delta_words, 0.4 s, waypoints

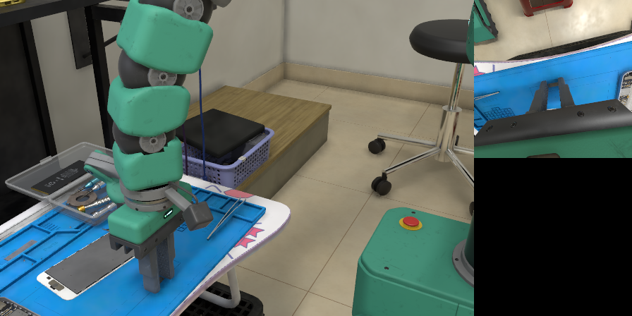R -110 449 524, -1 100 0, -49 -1 -87, 21. Camera 879, -1 46 89, 100 1 0

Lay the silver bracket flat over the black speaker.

R up 1 tipaway 0 open 11
